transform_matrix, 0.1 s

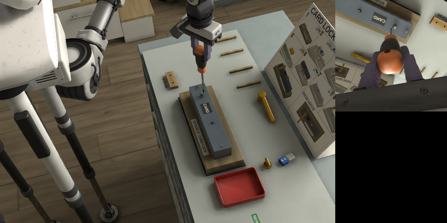R 612 -14 1149, 0 1 -100, -60 80 1, 31. Base. Camera 374 -911 2013, 8 64 -77, 97 -24 -10
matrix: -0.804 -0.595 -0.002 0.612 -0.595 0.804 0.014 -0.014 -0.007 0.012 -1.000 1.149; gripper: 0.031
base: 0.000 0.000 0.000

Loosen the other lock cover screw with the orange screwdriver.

matrix: -0.991 -0.132 -0.004 0.613 -0.132 0.991 0.011 -0.037 0.003 0.012 -1.000 1.148; gripper: 0.023
